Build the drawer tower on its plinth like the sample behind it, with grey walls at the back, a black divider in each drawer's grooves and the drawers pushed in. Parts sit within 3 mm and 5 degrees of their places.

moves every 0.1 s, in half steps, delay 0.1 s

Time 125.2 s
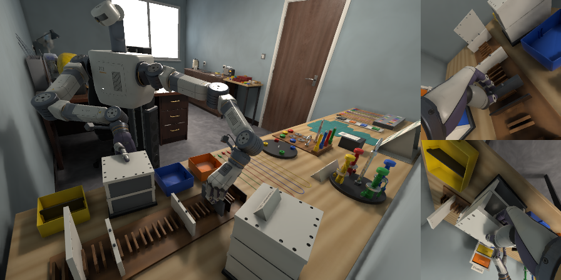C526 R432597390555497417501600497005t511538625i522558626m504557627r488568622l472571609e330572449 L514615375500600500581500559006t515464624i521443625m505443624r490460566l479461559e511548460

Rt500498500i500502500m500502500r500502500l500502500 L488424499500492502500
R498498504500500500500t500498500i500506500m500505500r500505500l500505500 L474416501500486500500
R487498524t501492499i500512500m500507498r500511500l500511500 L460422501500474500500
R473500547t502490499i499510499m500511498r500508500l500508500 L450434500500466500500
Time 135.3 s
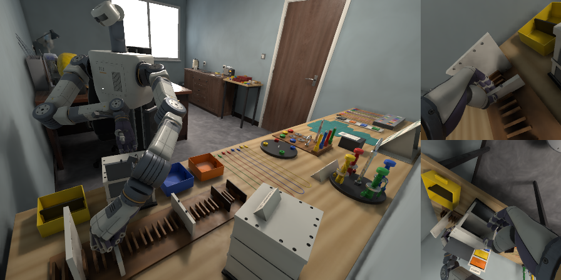C526 R418598419547500412500600500027t515526624i521568625m504568626r488569622l472570609e320587458 L447615329500600500581500559008t515465625i521443625m504442625r490460566l479461559e466560421

Lt500492499m500504500
Lt500492498i500504499m501504499
Lt500493497i500505499m501505498
hold
hold
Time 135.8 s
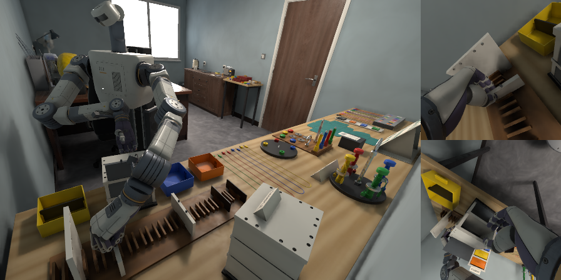C526 R418598419547500412500600500027t515526624i521568625m504568626r488569622l472570609e320587458 L447615329500600500581500559006t515464625i521443626m504443627r490460566l479461559e466560421

L500476500
L500450500
L500422500e525466503
L494408505
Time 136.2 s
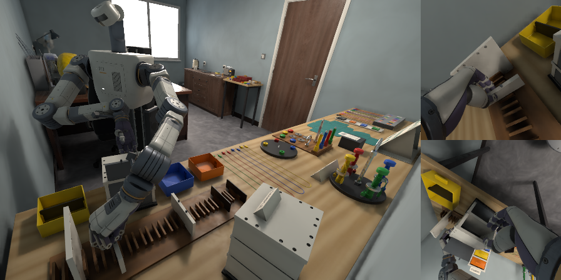C526 R418598419547500412500600500027t515526624i521568625m504568626r488569622l472570609e320587458 L447611329500600500581500559006t515464625i521443626m504444626r490460566l479461559e468558422

L493400513
L488398521502500502500
L483400530
L476404539
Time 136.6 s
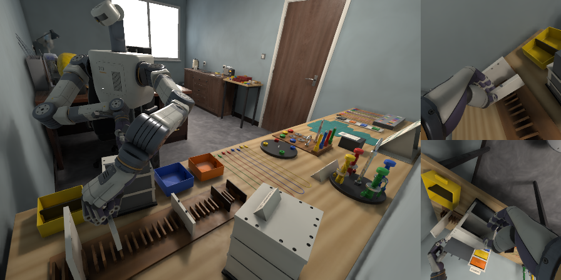C526 R418598419547500412500600500027t515526624i521568625m504568626r488569622l472570609e320586458 L446591331500600500581500559006t515464625i521443626m504444626r490460566l479461559e474551423

L472412550
L466418558e543480527
L461428567500504500500e541478525
L458438573500506500500
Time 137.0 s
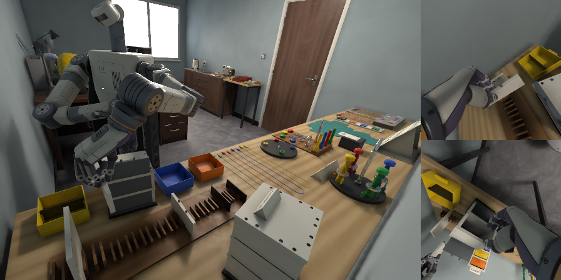C526 R418598419547500412500600500027t515526624i521568625m504568626r488569622l472570609e320586458 L440572341500600500581500559006t515464625i521443626m504444626r490460566l479461559e483547428

L453452580502508500500
L451466584502510500500
L450484586500512502500
L450506586500514502500
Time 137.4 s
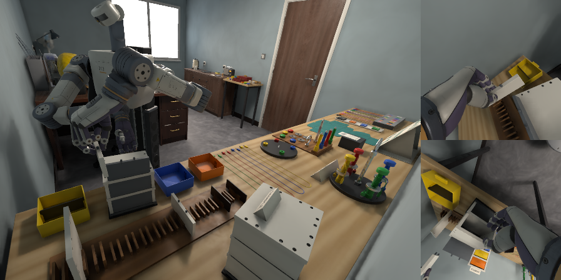C526 R418598419547500412500600500027t515526624i521568625m504568626r488569622l472570609e320586458 L431561358500600500584500555006t515464625i521443626m504444626r490460566l479461559e490545433

L456538576502512502500
L465562560502508500500
L478568537502504500500
L490558515
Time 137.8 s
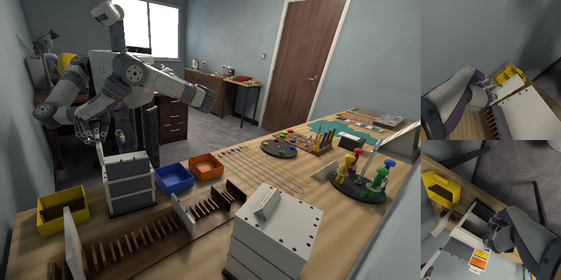C526 R418598419547500412500600500027t515526624i521568625m504568626r488569622l472570609e320586458 L422568374500600500588500548006t515464625i521443626m504444626r490460566l479461559e496548439

L498536502
hold
hold
L502508498
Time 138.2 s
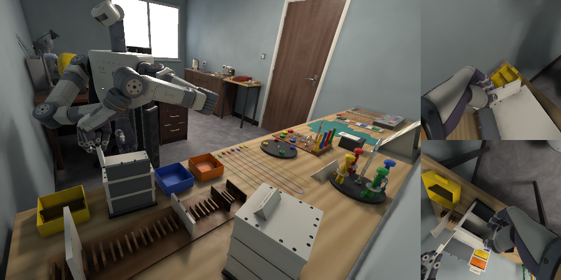C526 R418598419547500412500600500027t515526624i521568625m504568626r488569622l472570609e320586458 L420575376500600500588500548006t515464625i521443626m504444626r490460566l479461559e497550441

hold
hold
hold
L502500496509502505500
L504492496518502512500
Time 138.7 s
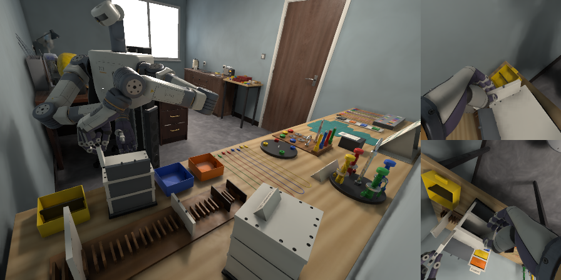C526 R418598419547500412500600500027t515526624i521568625m504568626r488569622l472570609e320586458 L420575376500600500588500548006t515464625i521443626m504444626r490460566l479461559e497550441

L503490494524504519500
L505490493529504523500
L503492494531504525500
L503498494531504525500e484506486
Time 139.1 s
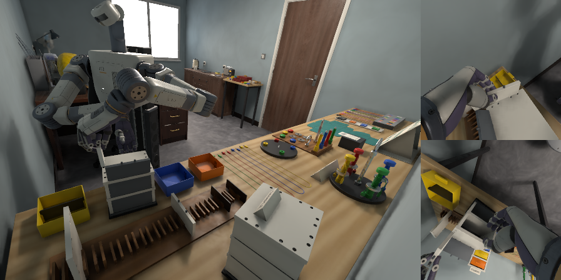C526 R418598419547500412500600500027t515526624i521568625m504568626r488569622l472570609e320586458 L421573375488598516589503546006t515464625i521443626m504444626r490460566l479461559e495551439

L501512494522502518500
L502522496513502511500
L500518500507500505500
L500508500502500502500
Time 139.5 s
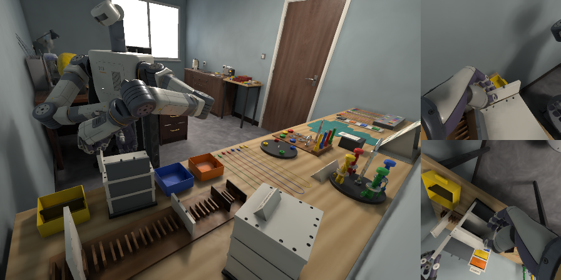C526 R418598419547500412500600500027t515526624i521568625m504568626r488569622l472570609e320586458 L421575375476592532589507545006t515464625i521443626m504444626r490460566l479461559e493553437

L500500500
hold
hold
hold
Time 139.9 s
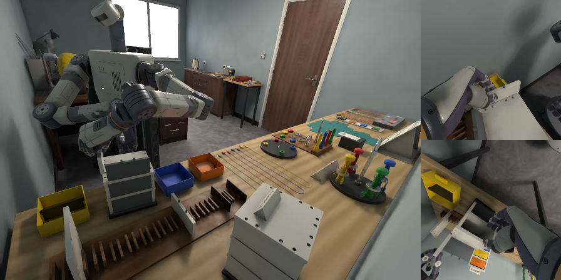C526 R418598419547500412500600500027t515526624i521568625m504568626r488569622l472570609e320586458 L421576375475591533589508545006t515464625i521443626m504444626r490460566l479461559e493554437

hold
hold
hold
hold
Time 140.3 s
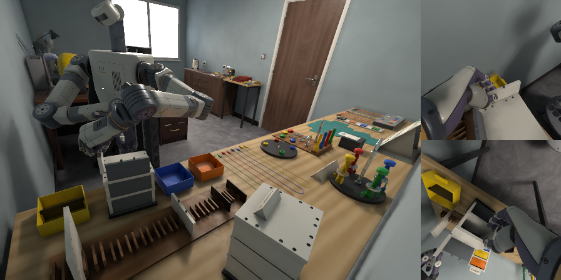C526 R418598419547500412500600500027t515526624i521568625m504568626r488569622l472570609e320586458 L421576375475591533589508545006t515464625i521443626m504444626r490460566l479461559e493554437

hold
hold
hold
hold
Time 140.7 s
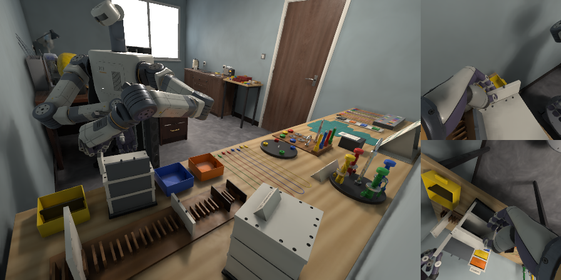C526 R418598419547500412500600500027t515526624i521568625m504568626r488569622l472570609e320586458 L421576375476591533589508545006t515464625i521443626m504444626r490460566l479461559e493554437

hold
hold
L504508500504500502500
L506516501507500505500
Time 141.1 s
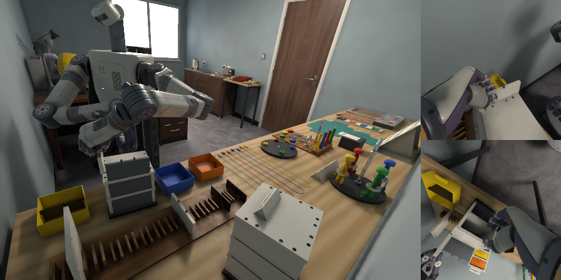C526 R418598419547500412500600500027t515526624i521568625m504568626r488569622l472570609e320586458 L421576375476591533589508545006t515464625i521443626m504444626r490460566l479461559e493554437

L506518499507500505500
L506514499504500504500
L502512500
L500512500
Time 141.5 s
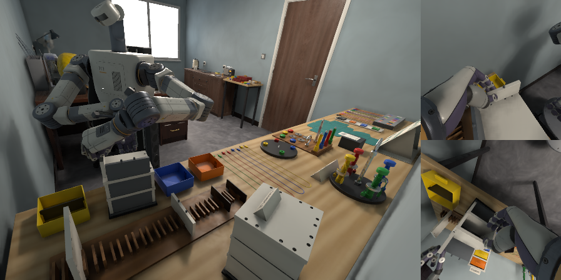C526 R418598419547500412500600500027t515526624i521568625m504568626r488569622l472570609e320586458 L422579375473589537589508545006t515464625i521443626m504444626r490460566l479461559e492555437

L500514500
L500514500
hold
L500502500
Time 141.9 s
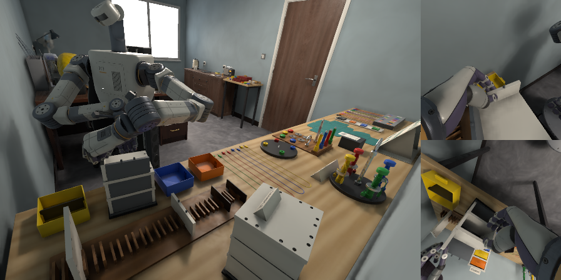C526 R418598419547500412500600500027t515526624i521568625m504568626r488569622l472570609e320586458 L422582375473589537589509545006t515464625i521443626m504444626r490460566l479461559e492556438

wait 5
Lt500499500i500500499m500499500
Lt501500500i500501500m500501500
Lt500502500i500498500m500498500
L500496500t500504500i499496500m499496500
L500476500t500505500i500494500m500494500
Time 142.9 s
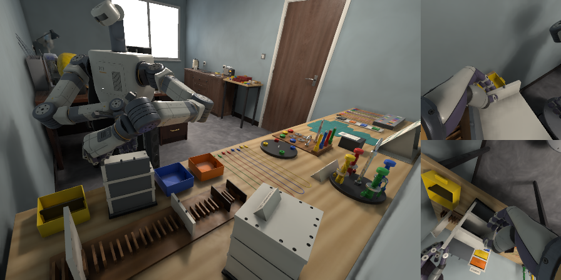C526 R418598419547500412500600500027t515526624i521568625m504568626r488569622l472570609e320586458 L422582375473589537589508545009t515466625i521442626m504442626r490460566l479461559e492556438

L504454500t500503500i502496500m501495500
L526440495496500496500t500501499m502498499
L553444490491496493500i502500499
L583466482486492487500m502500500
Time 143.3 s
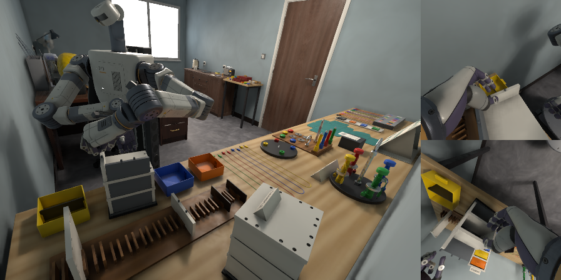C526 R418598419547500412500600500027t515526624i521568625m504568626r488569622l472570609e320586458 L425572374474590535589508545017t515469625i522437626m505437626r490460566l479461559e493554437

L602494478484492484500i501500500m501500500
L608514477482492484500e534478532
L606528478480490484500e534484534
L604536478480490484500e530494535
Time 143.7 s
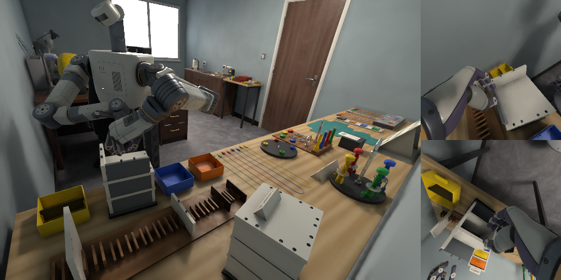C526 R418598419547500412500600500027t515526624i521568625m504568626r488569622l472570609e320586458 L446572369482596522586505550017t515469624i523437626m506437625r490460566l479461559e498549442

L600542480482492484500e526494531
L598550481484492484500e521498528
L596556479484492484500e517502524
L590564479486492487500e512506521
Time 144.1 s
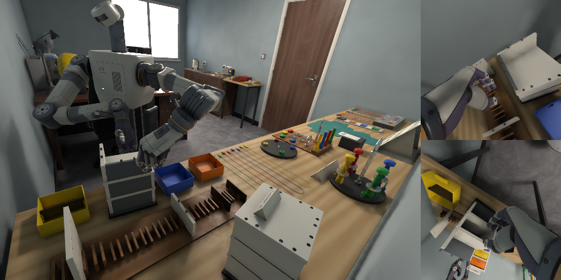C526 R418598419547500412500600500027t515526624i521568625m504568626r488569622l472570609e320586458 L467581365492599509583502555017t515469624i523437626m506438625r490460566l479461559e504548449

L585572482487494489500e510508517
L575582483489496491500e505510509
L563588487493496493500e498518502
L539582491
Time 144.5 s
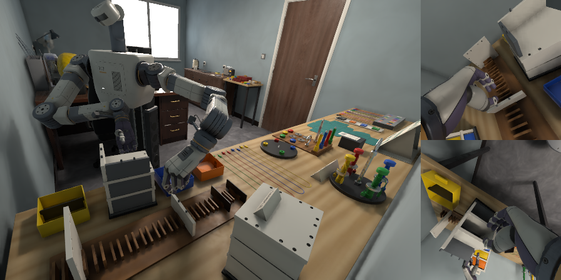C526 R418598419547500412500600500027t515526624i521568625m504568626r488569622l472570609e320586458 L485597360499600501581501558017t515469624i523437626m506438625r490460566l479461559e506550452

L520570496
L506540497
hold
hold
